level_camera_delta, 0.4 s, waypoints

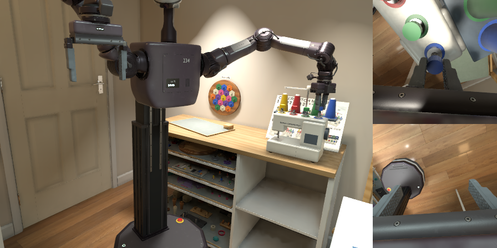R -212 50 633, 0 100 0, -79 0 -61, 110. L 671 221 1246, 1 100 -2, 96 0 28, 25. Base. Camera 1251, 1 25 97, 100 -3 0

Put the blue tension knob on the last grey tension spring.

R500500499500500500500 L500511500500500500499 B500500500
